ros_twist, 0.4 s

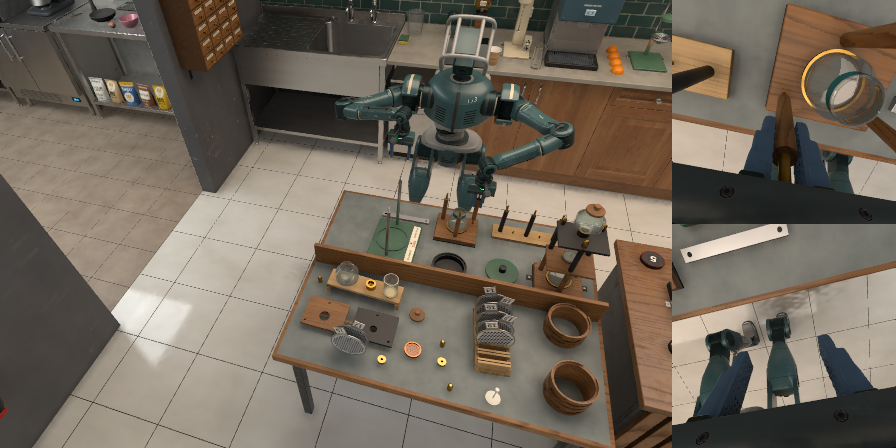R 310 -205 256, 1 0 -100, -1 -100 0, 65. L 428 164 147, 1 0 -100, 0 -100 0, 18. Base. Camera 1882 36 1480, -65 -24 -73, -29 95 -5

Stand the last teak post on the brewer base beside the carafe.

right_twist: {linear: {x: 0.000, y: 0.000, z: 0.000}, angular: {x: 0.00, y: 0.00, z: 0.00}}
right_gripper: {position: 0.065}
left_twist: {linear: {x: 0.001, y: 0.000, z: -0.060}, angular: {x: 0.01, y: 0.00, z: 0.00}}
left_gripper: {position: 0.000}
cmd_vel: {linear: {x: 0.000, y: 0.000}, angular: {z: 0.000}}
